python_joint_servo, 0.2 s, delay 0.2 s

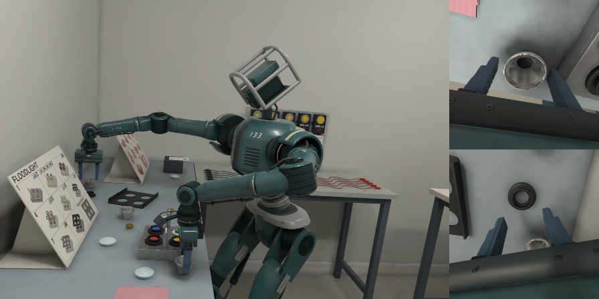R joints 95 46 -114 40 -78 81 -79, 564 -519 88, -2 -9 -100, 95 -32 0, 55. L joints 95 47 -112 102 -90 71 32, 456 219 37, 0 -1 -100, -38 -92 1, 74. Torso joints 355. Base. Camera 919 1067 574, -54 -82 -20, -84 54 9
right.servo_j([1.658, 0.806, -1.982, 0.704, -1.353, 1.408, -1.376])
right.gripper.move(0.055)
left.servo_j([1.650, 0.815, -1.947, 1.779, -1.573, 1.244, 0.558])
left.gripper.move(0.074)
torso.move(0.355)
base.move(0.000, 0.000, 0.000)

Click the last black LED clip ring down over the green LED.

left.servo_j([1.650, 0.815, -1.946, 1.779, -1.573, 1.244, 0.559])
left.gripper.move(0.051)
